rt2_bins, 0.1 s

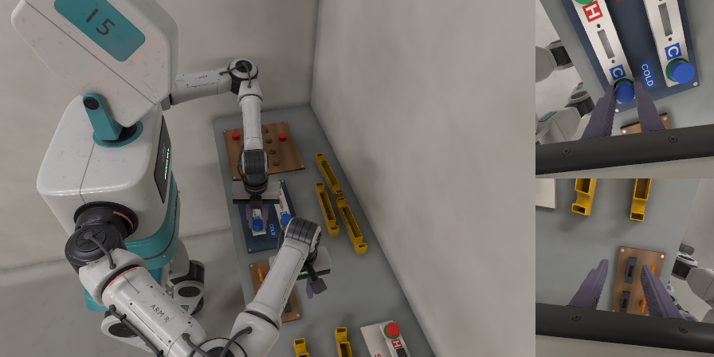R 428 -217 108, 0 0 -100, -99 -12 0, 53. L 352 51 55, 0 0 -100, 99 -11 0, 30. Base. Camera 325 -643 991, 6 68 -73, 99 -10 -2

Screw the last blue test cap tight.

0 128 128 128 128 128 128 149 128 128 128 128 128 108 255 128 128 128
